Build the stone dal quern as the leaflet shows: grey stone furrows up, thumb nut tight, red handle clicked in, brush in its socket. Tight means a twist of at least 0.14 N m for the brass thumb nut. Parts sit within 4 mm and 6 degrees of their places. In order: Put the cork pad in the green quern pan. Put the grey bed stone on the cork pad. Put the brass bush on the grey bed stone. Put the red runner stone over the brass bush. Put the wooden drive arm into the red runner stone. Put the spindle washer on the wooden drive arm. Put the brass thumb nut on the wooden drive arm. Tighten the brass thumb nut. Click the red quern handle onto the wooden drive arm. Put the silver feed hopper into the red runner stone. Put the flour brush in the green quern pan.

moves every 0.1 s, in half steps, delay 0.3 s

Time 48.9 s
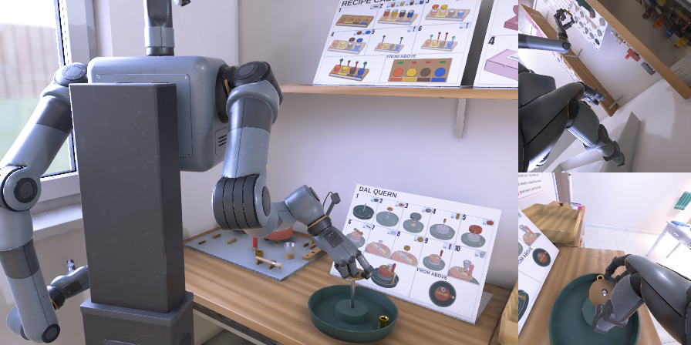C513 R561622488533591524546506411030t517515610i527578610m506545564r486543557e494555423 L384624517489467594403522496096t517513622i529394623m506393625r482393621e373557455

R500558500e513516513
R500560500e509518516
R500554500e507516517
R500544500e506512515
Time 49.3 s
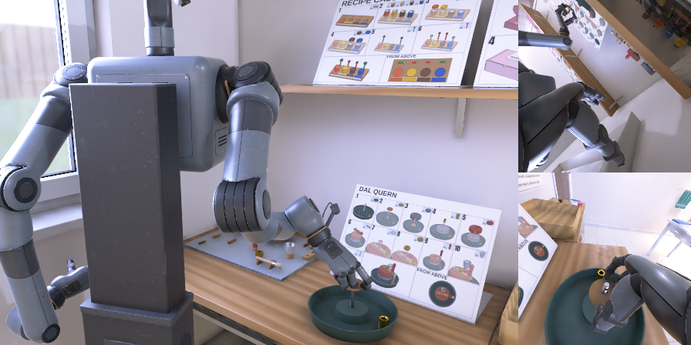C513 R560632488533591524546506411030t517515610i527578610m506545564r486543557e496558426 L384624517489467594403522496096t517513622i529394623m506393625r482393621e373557455

R500532500e505510510
R500522500
hold
hold
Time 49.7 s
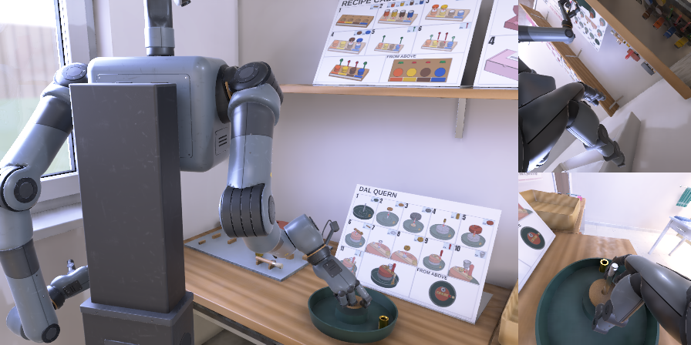C513 R561643488533591524546506411030t517515610i527578610m506545564r486543557e497561429 L384624517489467594403522496096t517513622i529394623m506393625r482393621e373557455

hold
hold
Rt501504499i500496499
Rt501500500i500499500
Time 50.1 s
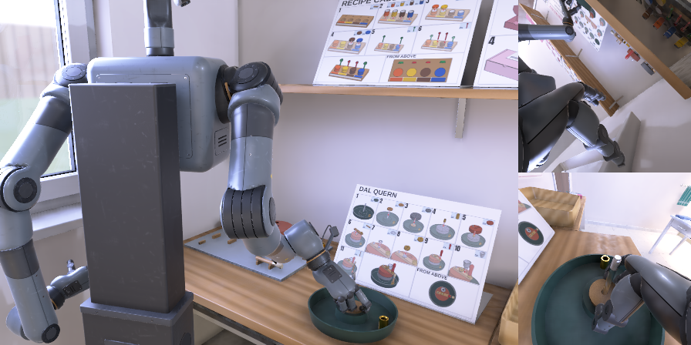C513 R561645488533591524546506411030t517515610i527578609m506545564r486543557e497561429 L384624517489467594403522496096t517513622i529394623m506393625r482393621e373557455

Rt500499502i500501502
Rt499498503i500502503
Rt499497504i500503504
R500502500t499497504i500503504
Rt500496505i500503504
hold
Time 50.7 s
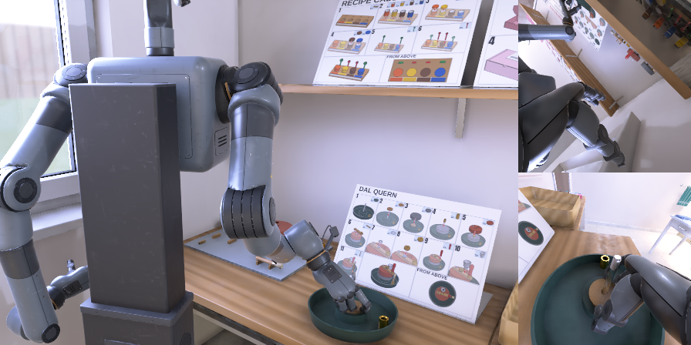C513 R560645488533591524546507411033t517513612i527580612m506545564r486543557e497561429 L384624517489467594403522496096t517513622i529394623m506393625r482393621e373557455

R502508501497500501500t499495503i500503502
Rt498494502
R501510503t498494502i500503501
R501510503t498493502
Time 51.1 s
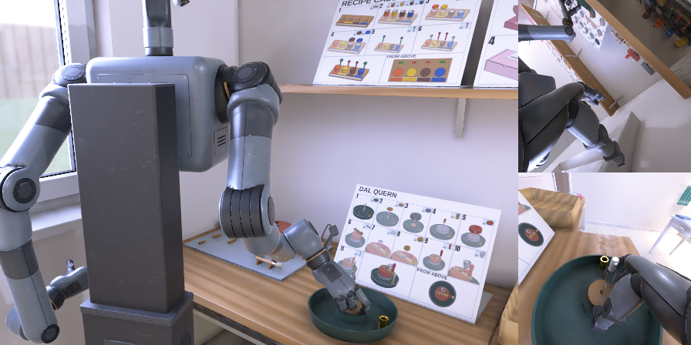C513 R560644488533591524546506412034t518513615i527581616m506545564r486543557e497561428 L384624517489467594403522496096t517513622i529394623m506393625r482393621e373557455

R496504501
R487494496t498493501
R474480489t497494500
R461464483t499499499i500499500m500500501r500500501
